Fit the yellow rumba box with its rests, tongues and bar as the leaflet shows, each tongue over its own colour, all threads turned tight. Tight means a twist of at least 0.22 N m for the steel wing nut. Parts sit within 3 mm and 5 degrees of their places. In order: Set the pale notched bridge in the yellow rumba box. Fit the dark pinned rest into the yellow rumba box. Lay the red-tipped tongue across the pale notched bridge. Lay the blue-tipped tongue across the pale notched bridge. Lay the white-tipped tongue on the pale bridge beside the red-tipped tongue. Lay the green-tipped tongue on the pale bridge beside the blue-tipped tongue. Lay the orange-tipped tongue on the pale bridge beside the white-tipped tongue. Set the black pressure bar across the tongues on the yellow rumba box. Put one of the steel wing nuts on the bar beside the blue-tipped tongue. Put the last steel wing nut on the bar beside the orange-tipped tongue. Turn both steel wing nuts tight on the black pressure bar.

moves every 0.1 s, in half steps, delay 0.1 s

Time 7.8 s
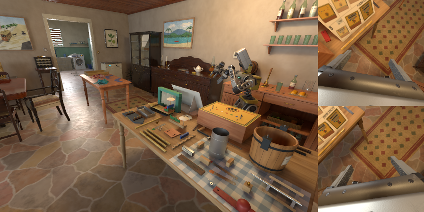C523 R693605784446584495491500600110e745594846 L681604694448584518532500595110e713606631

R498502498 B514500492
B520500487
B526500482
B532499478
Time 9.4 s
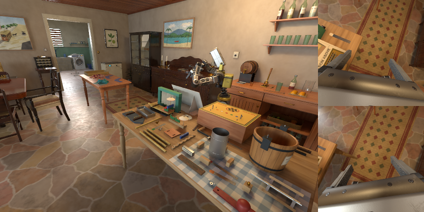C523 R642605844448584516530500595110e713594881 L597604765459584536566500575110e602606694

B572496452
R502500500 B572496452
L502500502 B570497453
B568498455
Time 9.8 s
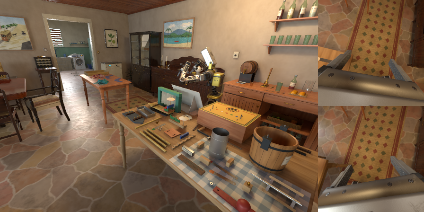C523 R630605871451584524544500590110e706594897 L574604799465584541576500565110e568606729

B565498457
R500500500 B562497459
L500500500 B559497461
B555498464
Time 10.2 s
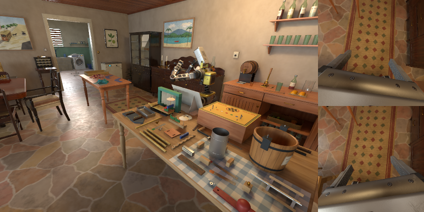C523 R622605895454584530555500584110e701594911 L558604831470584546584500555110e543606762

B550499467
B544499471
B539499474
B533499478
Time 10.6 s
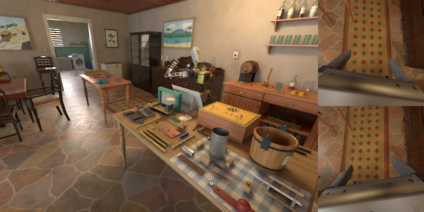C523 R619605914457584534562500578110e699594922 L548604856475584548588500547110e528606788

B527500482
R500500498 B521500486
L499498496 B514500490
B508500495
